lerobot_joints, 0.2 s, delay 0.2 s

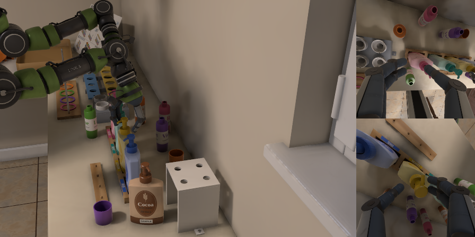R joints -20 22 78 -28 -88 -115, 596 -67 179, -11 12 -99, -67 73 16, 48, tips 0 -33 145, 12 32 147, -12 32 146. L joints 13 23 83 53 -103 93, 620 228 241, 11 -19 -98, 6 -98 20, 35, tips 0 27 145, 12 -26 146, -12 -26 147. Torso joints 837. Base. Camera 431 -1274 812, 24 86 -45, 96 -27 0
{"right_j1.pos": -19.9, "right_j2.pos": 22.4, "right_j3.pos": 78.2, "right_j4.pos": -28.1, "right_j5.pos": -87.9, "right_j6.pos": -114.7, "right_grip.pos": 38, "right_thumb_x.pos": 0.0, "right_thumb_y.pos": -32.7, "right_thumb_z.pos": 145.4, "right_index_x.pos": 11.5, "right_index_y.pos": 32.3, "right_index_z.pos": 146.9, "right_middle_x.pos": -11.5, "right_middle_y.pos": 32.1, "right_middle_z.pos": 146.5, "left_j1.pos": 13.0, "left_j2.pos": 22.9, "left_j3.pos": 83.2, "left_j4.pos": 53.4, "left_j5.pos": -102.8, "left_j6.pos": 93.2, "left_grip.pos": 28, "left_thumb_x.pos": 0.0, "left_thumb_y.pos": 26.7, "left_thumb_z.pos": 145.4, "left_index_x.pos": 11.5, "left_index_y.pos": -25.9, "left_index_z.pos": 146.5, "left_middle_x.pos": -11.5, "left_middle_y.pos": -25.7, "left_middle_z.pos": 146.8, "t1.pos": 836.7, "forward.pos": 0.0, "left.pos": 0.0, "turn_left.pos": 0.0}

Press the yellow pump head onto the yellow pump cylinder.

{"right_j1.pos": -19.9, "right_j2.pos": 23.0, "right_j3.pos": 82.5, "right_j4.pos": -28.1, "right_j5.pos": -92.2, "right_j6.pos": -117.0, "right_grip.pos": 38, "right_thumb_x.pos": 0.0, "right_thumb_y.pos": -33.0, "right_thumb_z.pos": 145.5, "right_index_x.pos": 11.5, "right_index_y.pos": 32.2, "right_index_z.pos": 147.1, "right_middle_x.pos": -11.5, "right_middle_y.pos": 31.8, "right_middle_z.pos": 146.4, "left_j1.pos": 13.0, "left_j2.pos": 22.9, "left_j3.pos": 83.2, "left_j4.pos": 53.4, "left_j5.pos": -102.8, "left_j6.pos": 93.2, "left_grip.pos": 28, "left_thumb_x.pos": 0.0, "left_thumb_y.pos": 26.4, "left_thumb_z.pos": 144.8, "left_index_x.pos": 11.5, "left_index_y.pos": -26.4, "left_index_z.pos": 146.4, "left_middle_x.pos": -11.5, "left_middle_y.pos": -25.8, "left_middle_z.pos": 146.8, "t1.pos": 836.8, "forward.pos": -0.2, "left.pos": -0.1, "turn_left.pos": 0.0}
